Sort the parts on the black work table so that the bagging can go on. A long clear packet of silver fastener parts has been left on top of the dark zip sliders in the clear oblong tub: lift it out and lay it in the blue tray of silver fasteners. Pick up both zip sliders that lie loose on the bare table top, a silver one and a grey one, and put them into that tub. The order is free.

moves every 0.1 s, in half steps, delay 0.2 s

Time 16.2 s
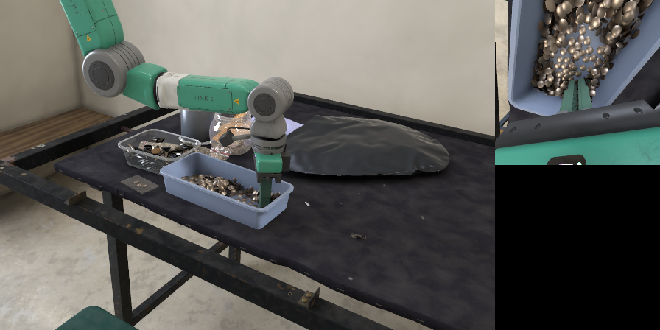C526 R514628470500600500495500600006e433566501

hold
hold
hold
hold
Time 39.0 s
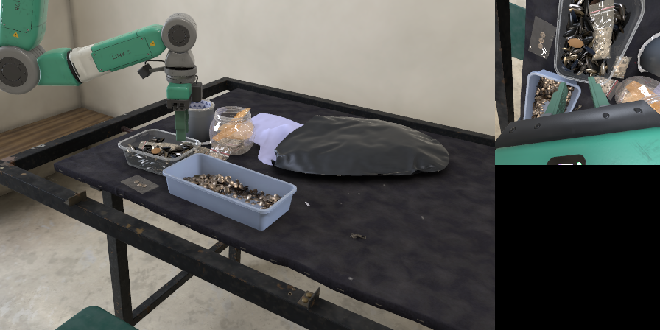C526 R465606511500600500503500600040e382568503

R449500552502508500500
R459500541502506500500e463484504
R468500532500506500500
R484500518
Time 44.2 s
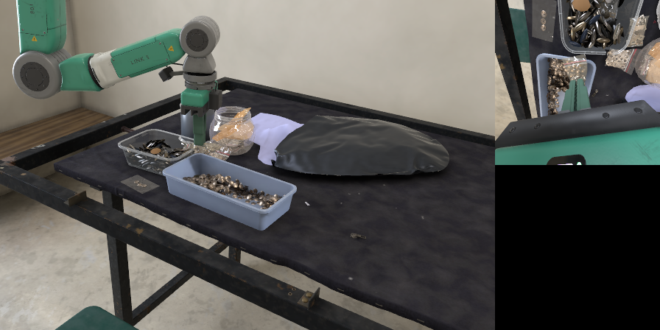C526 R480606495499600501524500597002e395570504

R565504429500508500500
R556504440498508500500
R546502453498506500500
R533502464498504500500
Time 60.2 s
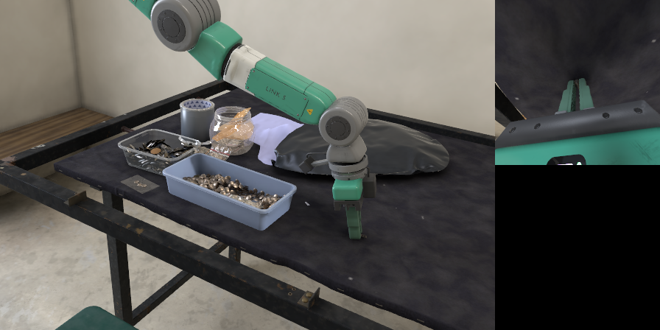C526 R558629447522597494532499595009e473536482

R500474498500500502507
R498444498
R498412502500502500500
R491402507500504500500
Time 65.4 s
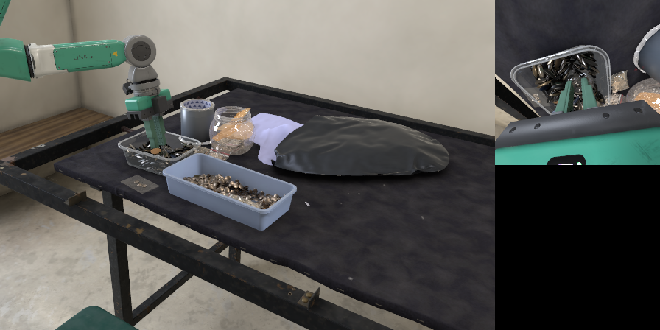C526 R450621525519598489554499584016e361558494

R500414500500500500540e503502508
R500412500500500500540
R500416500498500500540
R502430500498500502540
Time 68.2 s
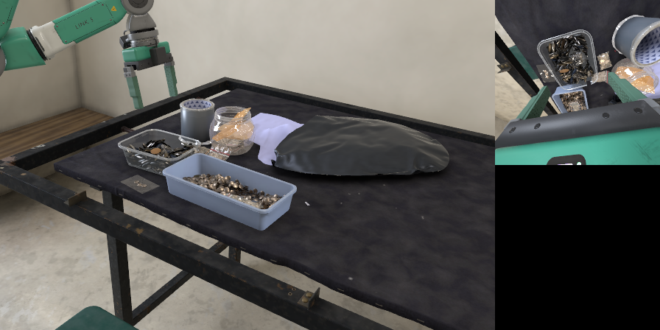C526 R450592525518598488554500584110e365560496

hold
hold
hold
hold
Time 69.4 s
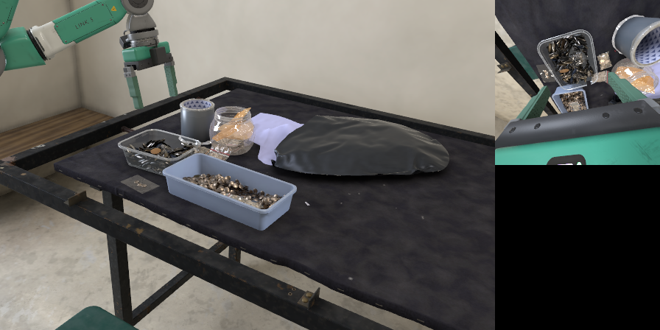C526 R450592525518598488554500584110e365560496

hold
hold
hold
hold
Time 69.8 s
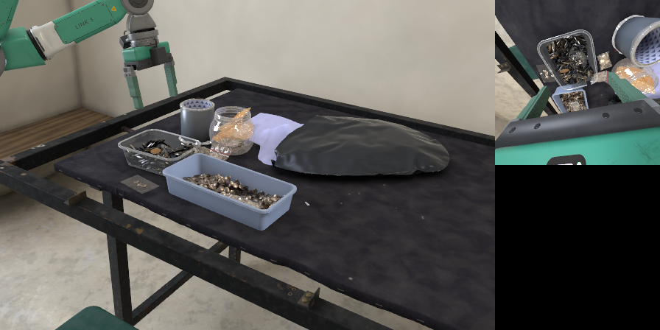C526 R450592525518598488554500584110e365560496

hold
hold
hold
hold
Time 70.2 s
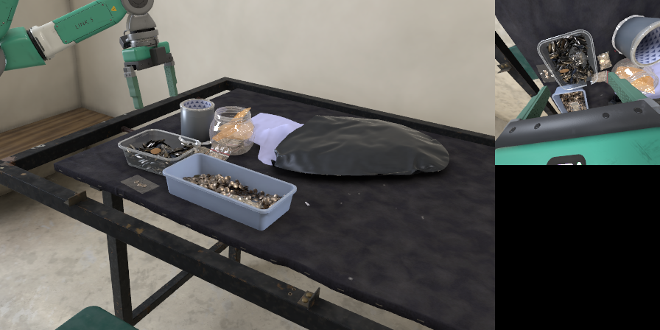C526 R450592525518598488554500584110e365560496

hold
hold
hold
hold
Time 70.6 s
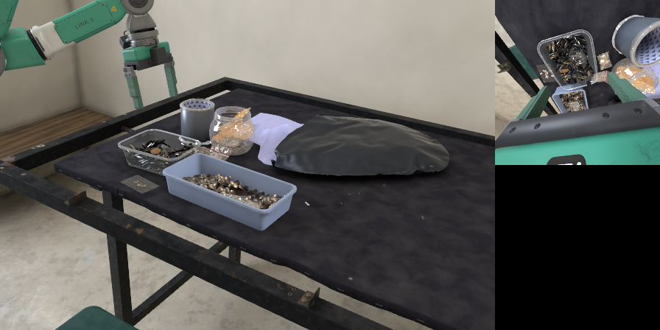C526 R450592525518598488554500584110e365560496

hold
hold
hold
hold
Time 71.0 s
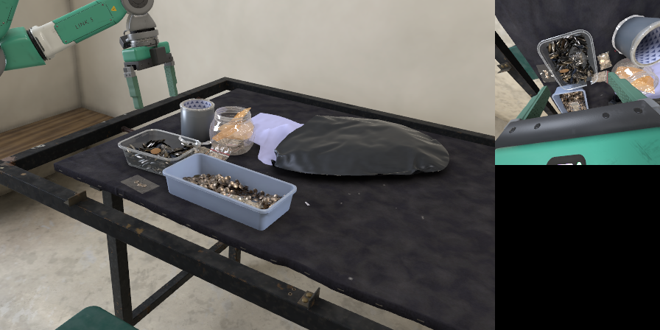C526 R450592525518598488554500584110e365560496

hold
hold
hold
hold
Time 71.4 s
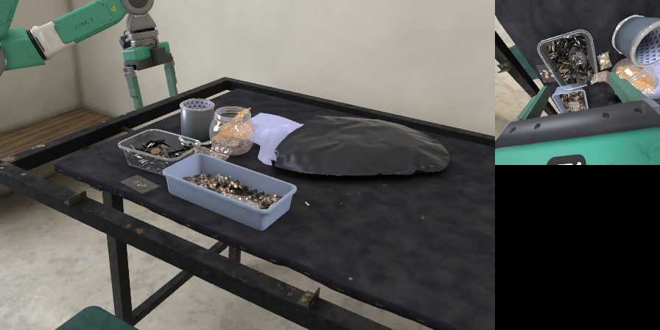C526 R450592525518598488554500584110e365560496

done
